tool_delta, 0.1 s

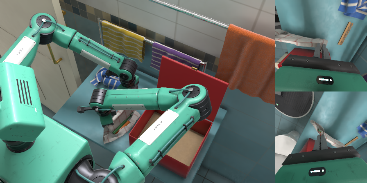R -146 1185 666, 6 99 9, -25 -8 97, 3. L -60 1200 803, -1 100 -2, 55 2 83, 7. Base. Camera 1328, -1 82 57, 100 1 0

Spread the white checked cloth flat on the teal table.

R508504490502503504502 L509505489499500498499 B500500500
